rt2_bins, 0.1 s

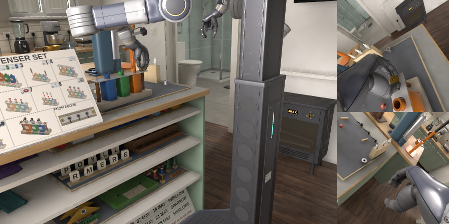R 387 -375 1146, 0 0 -100, 97 26 0, 34, tips 15 22 124, 24 72 126, 6 71 125, -10 40 66, -21 39 59. L 457 54 1026, 0 0 -100, -23 97 0, 15, tips 19 -32 124, 23 -62 125, 5 -62 125, -10 -43 56, -22 -42 51. Base. Camera -580 916 1247, 67 -67 -32, -71 -70 -3

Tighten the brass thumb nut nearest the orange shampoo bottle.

0 128 128 128 128 128 128 164 128 128 128 128 128 128 128 128 128 128 128 128 128 128 128 128 129 128 128 128 106 254 127 128 129 128 128 128 128 128 128 128 128 128 128 128 128 128 128 128
